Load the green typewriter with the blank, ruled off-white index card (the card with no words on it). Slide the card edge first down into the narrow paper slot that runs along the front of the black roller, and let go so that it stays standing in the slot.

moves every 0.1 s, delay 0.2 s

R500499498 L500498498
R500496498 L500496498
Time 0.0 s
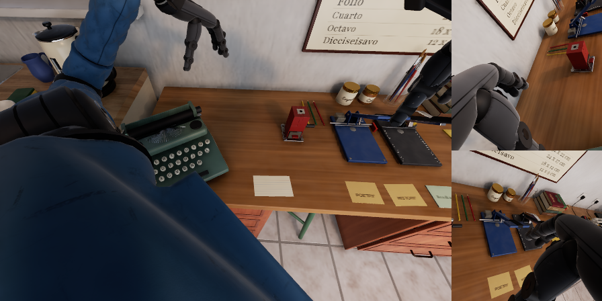C553 R579549320500600500575500566096t517487622i529606624m506607625r482607621e600505234 L485558377500600500425500434096t517513622i529394623m506393625r482393621e413562345

R500489498e498492500 L499490498e500492500
R499481498e497484499 L499482498e500484499
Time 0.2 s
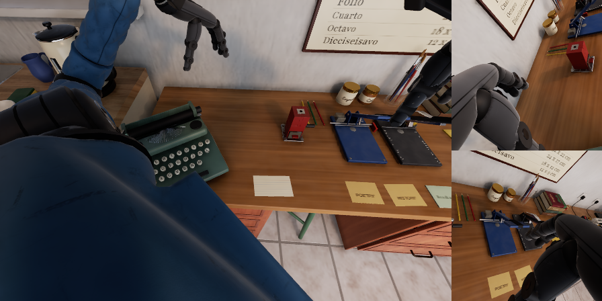C553 R579549320500600500575500566096t517487622i529606624m506607625r482607621e600505234 L485557377500600500425500434096t517513622i529394623m506393625r482393621e413561346

R498475497e496478499 L499475498e499476499
R499473497e495477499 L499471498e498472501
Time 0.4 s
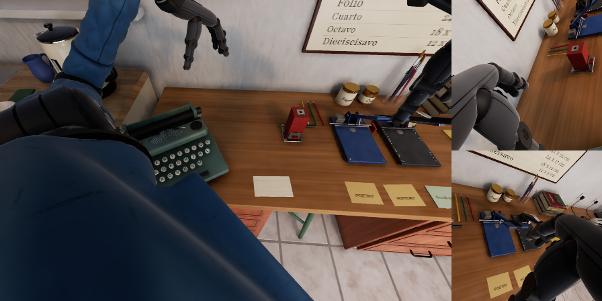C553 R580548321500600500575500566096t517487622i529606624m506607625r482607621e600505234 L486557378500600500425500434096t517513622i529394623m506393625r482393621e414562346

R500475499e495478499 L500473498e498473501
R501477499e496480499 L500477499e498476500
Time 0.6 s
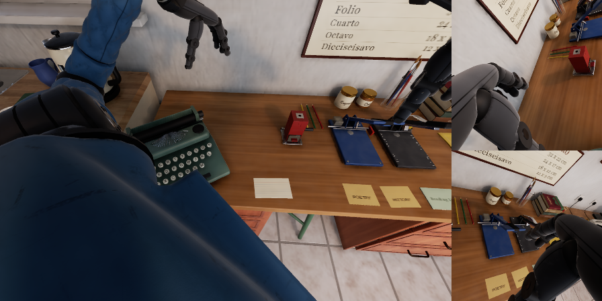C553 R581547321500600500575500566096t517487622i529606624m506607625r482607621e600505235 L487556379500600500425500434096t517513622i529394623m506393625r482393621e414560347

R500480499e497482499 L500480499e499479499
R500480498e497482499 L500479498e499479499
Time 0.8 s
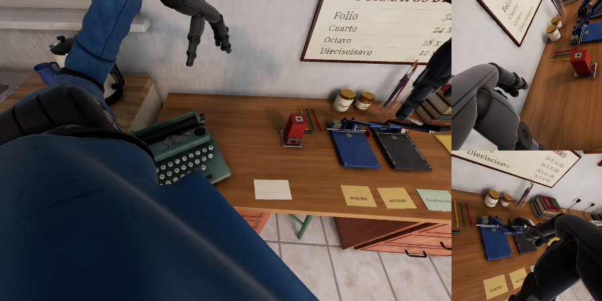C553 R582547322500600500575500566096t517487622i529606624m506607625r482607621e600504235 L488555379500600500425500434096t517513622i529394623m506393625r482393621e415559348

R500480498e498482500 L500480498e499480499
R500481498e498482500 L500481498e499481498
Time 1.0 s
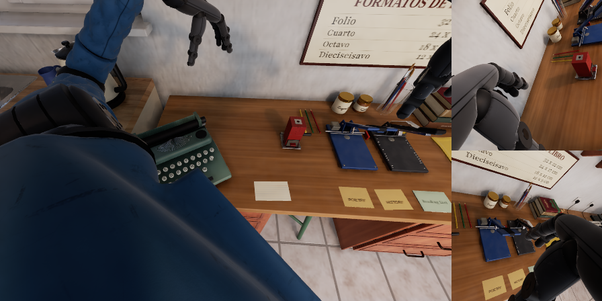C553 R582547323500600500575500566096t517487622i529606624m506607625r482607621e600505236 L488556380500600500425500434096t517513622i529394623m506393625r482393621e415559348

R500485499e498483500 L501485499e499484497
R501493499
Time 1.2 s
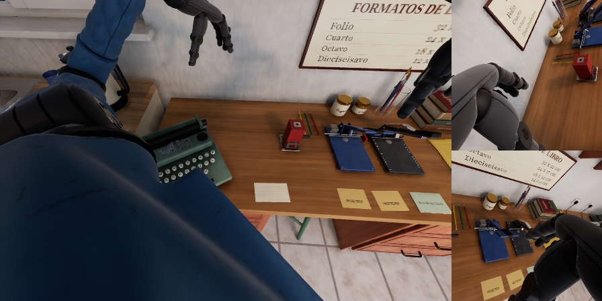C553 R583548324500600500575500566096t517487622i529606624m506607625r482607621e600506236 L489557381500600500425500434096t517513622i529394623m506393625r482393621e416561348

L500498498
hold
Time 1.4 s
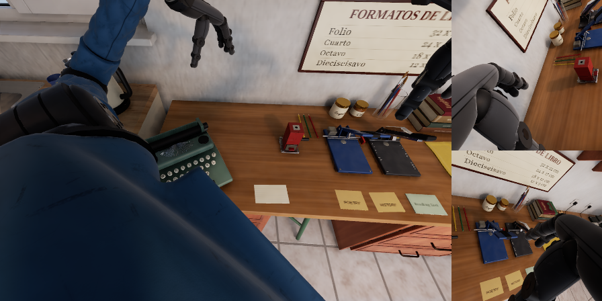C553 R583549324500600500575500566096t517487622i529606623m506607625r482607621e600506236 L490558381500600500425500434096t517513622i529394623m506393625r482393621e416561348

hold
hold
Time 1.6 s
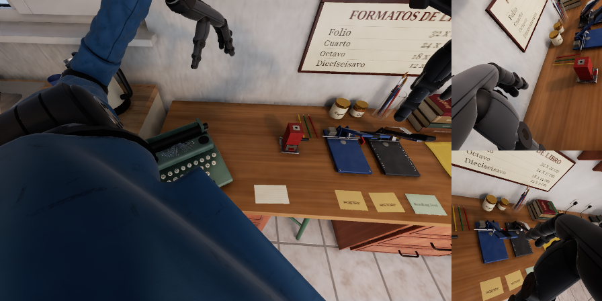C553 R584550324500600500575500566096t517487622i529606623m506607625r482607621e600506236 L490558381500600500425500434096t517513622i529394623m506393625r482393621e416561348

hold
Lm500504500
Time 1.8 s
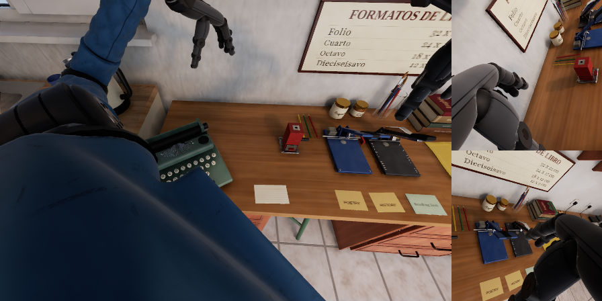C553 R584549324500600500575500566096t517487622i529606623m506607625r482607621e600506236 L490558381500600500425500434096t517513622i529394623m506393625r482393621e416561348

Lm500524498r501516502
Lm500550481r504543493
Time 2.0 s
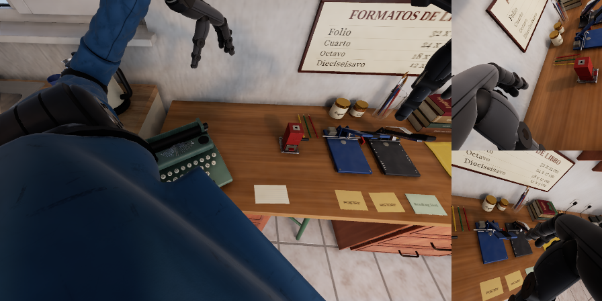C553 R584549324500600500575500566096t517487622i529606623m506607625r482607621e600506236 L490558381500600500425500434096t517513622i529394623m506395625r482393621e416561348

Li500501500m500556457r505562466
Lm500536457r503549449
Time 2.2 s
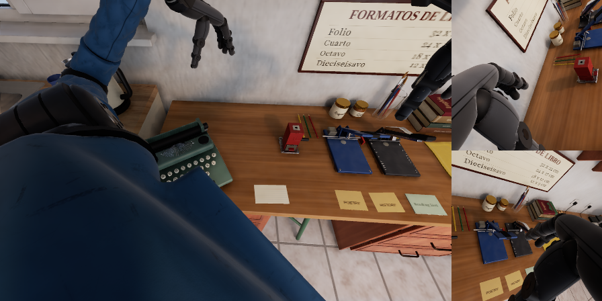C553 R584549324500600500575500566096t517487622i529606623m506607625r482607621e600506236 L490558381500600500425500434090t517513622i529394623m506419621r484411622e416561348

Lm500514472
Lr500505479
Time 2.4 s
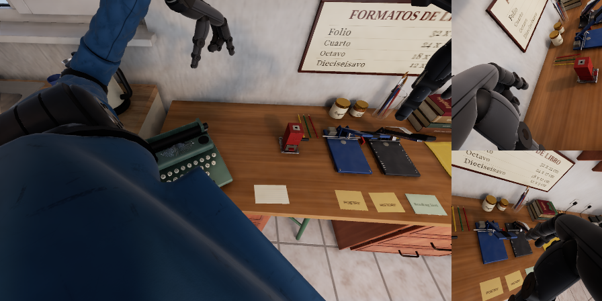C553 R584549324500600500575500566096t517487622i529606623m506607625r482607621e600506236 L490558381500600500425500434072t517513622i529395624m506453588r487455592e416561348

Lm500502495r500501493
Lr500500495
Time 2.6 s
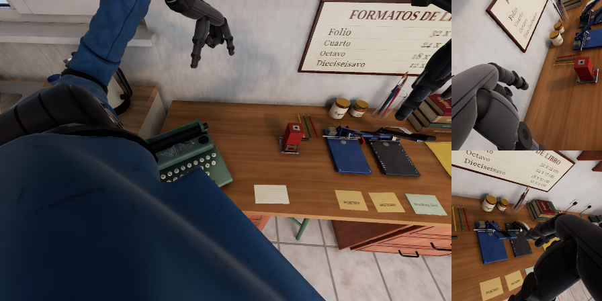C553 R584549324500600500575500566096t517487622i529606623m506607625r482607621e600506236 L490558381500600500425500434071t517513622i529395624m506456579r487460572e416561348

Lm500500497
L501499498501502501500
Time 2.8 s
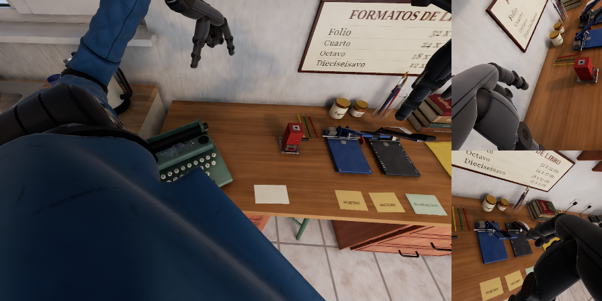C553 R584549324500600500575500566096t517487622i529606623m506607625r482607621e600506236 L490558381500600500425500434071t517513622i529395624m506457576r487460568e416561348

L503501497501504501500r500500499
L506503496502505502500
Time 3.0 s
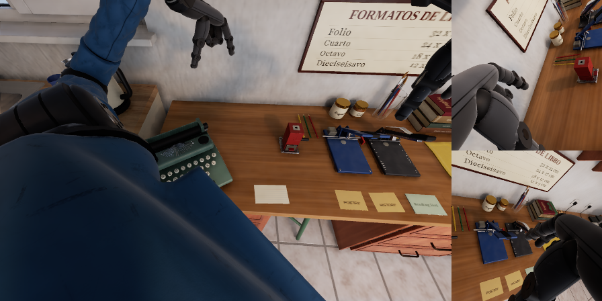C553 R584549324500600500575500566096t517487622i529606623m506607625r482607621e600506236 L490558381499600500424500435071t517513622i529395624m506456575r487460567e416560348

L508505496503507503500e502499502
L509506495503509504500e505499503
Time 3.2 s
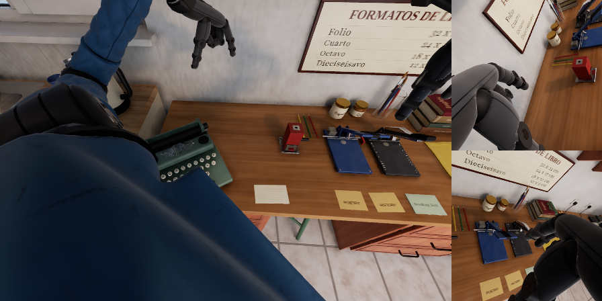C553 R584549324500600500575500566096t517487622i529606623m506607625r482607621e600506236 L491559381498600501422499438071t517513622i529395624m506456575r487460567e416560348

L511507494503511504500e504500503
L512509493504513505500e504497504
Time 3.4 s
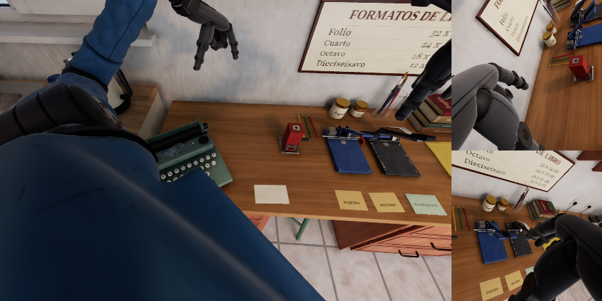C553 R584549324500600500575500566096t517487622i529606623m506607625r482607621e600506236 L493561380495600504418498443071t517513622i529395624m506456575r487460567e417560349

L513511492505515506500e504497504
L513512492505517506500
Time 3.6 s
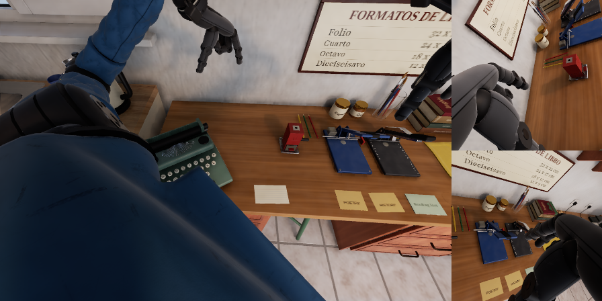C553 R584549324500600500575500566096t517487622i529606623m506607625r482607621e600506236 L496564379491599509411496454071t517513622i529395624m506456575r487460567e418559350

L514514491506518506500
L514516490506519507500
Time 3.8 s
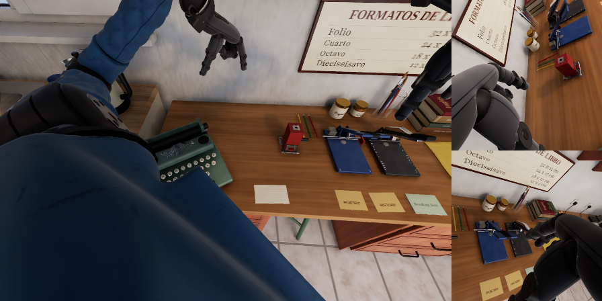C553 R584549324500600500575500566096t517487622i529606623m506607625r482607621e600506236 L499567378487598514406493466071t517513622i529395624m506456575r487460567e419558351

L514518489506520507500e505496504
L514519488506521507500e504495504
